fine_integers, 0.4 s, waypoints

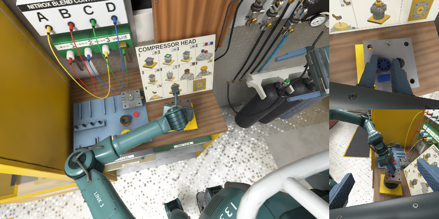R 382 -243 395, 12 95 -29, 95 -2 31, 110. L 489 27 128, 52 -25 -81, -42 -91 1, 23. Base. Camera 190 168 807, 41 -11 -91, -26 -97 0
38239,-24333,39452,-13299,-16425,-13333,11000,48852,2670,12800,27983,-6195,8959,2343,0,0,0

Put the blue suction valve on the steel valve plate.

38235,-24333,39470,-13298,-16425,-13334,11000,48841,2656,12777,27983,-6192,8944,3343,-21,2,5
